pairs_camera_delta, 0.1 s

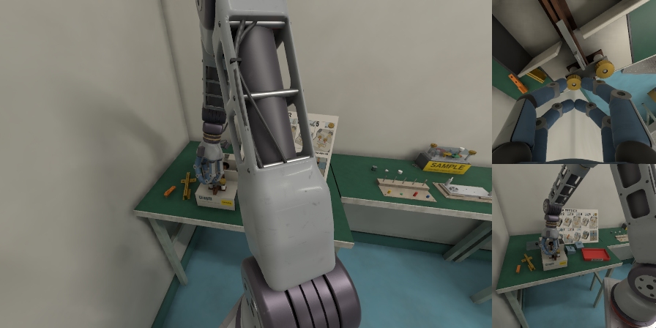R -145 56 696, -18 90 39, 79 37 -49, 18, tips 18 -17 147, 18 18 146, -18 7 143, -18 -7 143. Base. Head -50 37. Camera 1388, 0 -80 -60

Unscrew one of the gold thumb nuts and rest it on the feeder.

position x=+8 y=+2 z=-3 rotation rx=+0.3 ry=-23.3 rz=-17.7 grip=-15 thumb thumb_x=+1 thumb_y=+11 thumb_z=-4 index index_x=+0 index_y=-13 index_z=-4 middle middle_x=+0 middle_y=-1 middle_z=+0 ring ring_x=+0 ring_y=+1 ring_z=+0 | base forward=+0 left=+0 turn_left=+0.0
